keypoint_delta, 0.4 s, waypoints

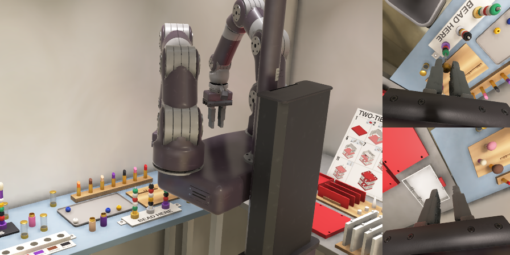R 123 661 1965, 0 100 -1, -93 0 -38, 26. L -43 749 1749, 0 100 -1, -95 0 31, 17. Base. Camera 902, 2 33 94, 100 -5 0

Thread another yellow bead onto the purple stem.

R500500500 L501503500506501498495501502
